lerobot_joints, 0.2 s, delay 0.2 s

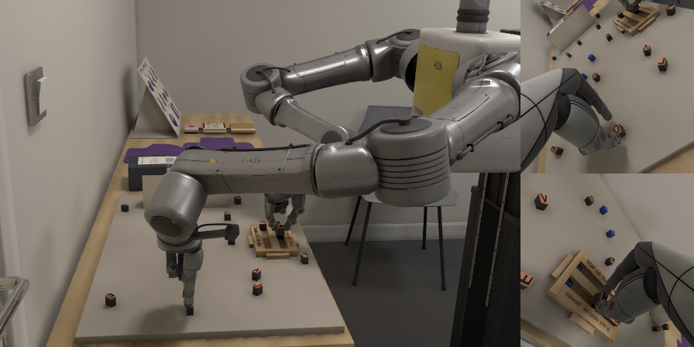R joints 77 20 -99 129 43 -113 120, 447 12 64, 0 -32 -95, 100 0 0, 3, tips 16 38 135, 17 66 136, 7 48 74, -11 44 65. L joints 62 61 -68 83 119 -62 -69, 654 293 56, 0 0 -100, 2 100 0, 11, tips 15 -31 135, 16 -70 136, 7 -47 80, -10 -44 71. Torso joints 717. Base. Camera 646 1223 577, -11 -95 -31, -99 11 3
{"right_j1.pos": 77.0, "right_j2.pos": 20.1, "right_j3.pos": -99.2, "right_j4.pos": 129.0, "right_j5.pos": 42.9, "right_j6.pos": -112.7, "right_j7.pos": 120.0, "right_grip.pos": 3, "right_thumb_x.pos": 16.4, "right_thumb_y.pos": 38.0, "right_thumb_z.pos": 134.9, "right_index_x.pos": 16.9, "right_index_y.pos": 66.2, "right_index_z.pos": 135.9, "right_middle_x.pos": 6.9, "right_middle_y.pos": 47.6, "right_middle_z.pos": 73.6, "right_ring_x.pos": -11.1, "right_ring_y.pos": 44.2, "right_ring_z.pos": 65.4, "left_j1.pos": 61.8, "left_j2.pos": 60.8, "left_j3.pos": -67.9, "left_j4.pos": 82.8, "left_j5.pos": 118.9, "left_j6.pos": -62.0, "left_j7.pos": -69.3, "left_grip.pos": 10, "left_thumb_x.pos": 15.3, "left_thumb_y.pos": -31.4, "left_thumb_z.pos": 134.7, "left_index_x.pos": 16.4, "left_index_y.pos": -69.6, "left_index_z.pos": 135.7, "left_middle_x.pos": 7.0, "left_middle_y.pos": -47.2, "left_middle_z.pos": 80.1, "left_ring_x.pos": -10.5, "left_ring_y.pos": -43.7, "left_ring_z.pos": 70.9, "t1.pos": 717.2, "forward.pos": 0.0, "left.pos": 0.0, "turn_left.pos": 0.0}

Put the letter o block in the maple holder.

{"right_j1.pos": 79.4, "right_j2.pos": 19.7, "right_j3.pos": -103.3, "right_j4.pos": 128.5, "right_j5.pos": 43.3, "right_j6.pos": -109.0, "right_j7.pos": 123.0, "right_grip.pos": 0, "right_thumb_x.pos": 17.3, "right_thumb_y.pos": 44.3, "right_thumb_z.pos": 133.0, "right_index_x.pos": 17.7, "right_index_y.pos": 60.1, "right_index_z.pos": 134.4, "right_middle_x.pos": 6.8, "right_middle_y.pos": 47.5, "right_middle_z.pos": 74.2, "right_ring_x.pos": -11.1, "right_ring_y.pos": 44.3, "right_ring_z.pos": 65.7, "left_j1.pos": 60.7, "left_j2.pos": 59.9, "left_j3.pos": -68.2, "left_j4.pos": 82.0, "left_j5.pos": 118.4, "left_j6.pos": -60.9, "left_j7.pos": -70.2, "left_grip.pos": 11, "left_thumb_x.pos": 15.5, "left_thumb_y.pos": -31.7, "left_thumb_z.pos": 134.7, "left_index_x.pos": 16.3, "left_index_y.pos": -70.4, "left_index_z.pos": 135.7, "left_middle_x.pos": 6.9, "left_middle_y.pos": -47.1, "left_middle_z.pos": 79.9, "left_ring_x.pos": -10.5, "left_ring_y.pos": -43.8, "left_ring_z.pos": 70.7, "t1.pos": 717.9, "forward.pos": 0.0, "left.pos": 0.0, "turn_left.pos": 0.0}
